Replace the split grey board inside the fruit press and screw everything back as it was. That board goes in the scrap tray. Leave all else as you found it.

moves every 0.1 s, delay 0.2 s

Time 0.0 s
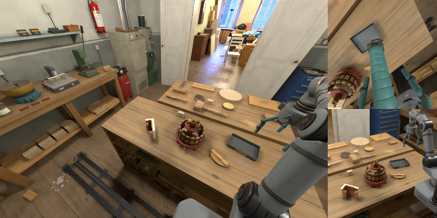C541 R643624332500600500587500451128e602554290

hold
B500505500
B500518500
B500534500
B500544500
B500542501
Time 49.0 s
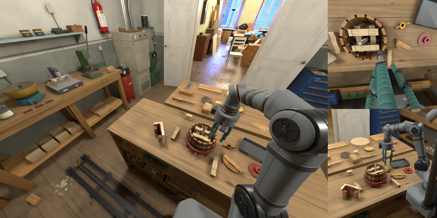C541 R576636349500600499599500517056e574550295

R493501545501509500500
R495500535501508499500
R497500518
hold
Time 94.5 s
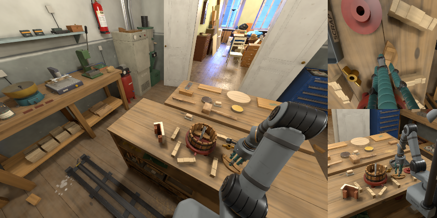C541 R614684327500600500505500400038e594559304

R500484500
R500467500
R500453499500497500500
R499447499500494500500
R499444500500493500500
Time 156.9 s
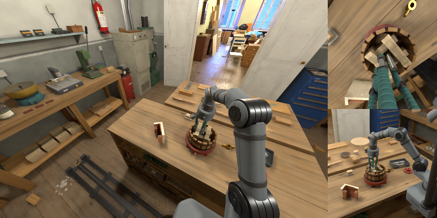C541 R564654370500600500588501452038e568561315

R501502500
hold
R502502499
hold
hold
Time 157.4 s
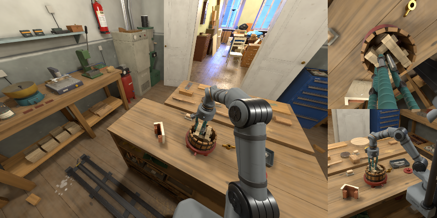C541 R564654370500600500588501452038e568561314

R501504500
R501505500
R500506500
hold
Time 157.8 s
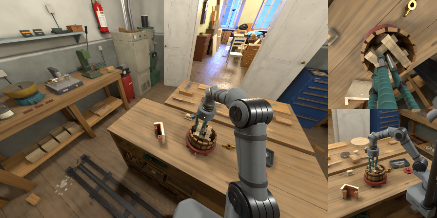C541 R564654370499600501588501452038e568561314

hold
R500504501
R500502502
R500501501
R499501499
R500501498
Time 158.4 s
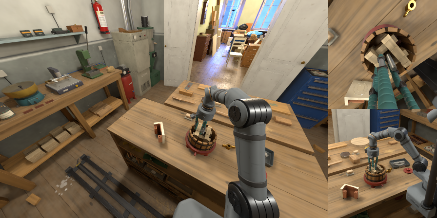C541 R564654370500600500588500452038e568561314

R502501498
R502502500
R502501501
R501501502
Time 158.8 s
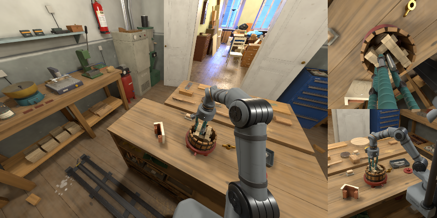C541 R564654370500600501588501452038e568561314

R500502503
R500503501
R500505500
hold
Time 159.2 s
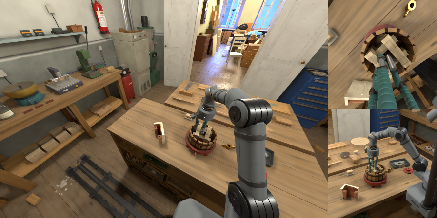C541 R564654370500600500588500452038e568561314

hold
R500504501
R499502502
R499502501
R498502499
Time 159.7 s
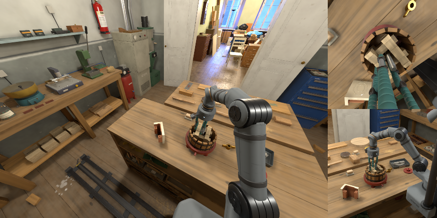C541 R564654370500600500588500452038e568561315

R500502498
R501502498
R502502499
R503502501
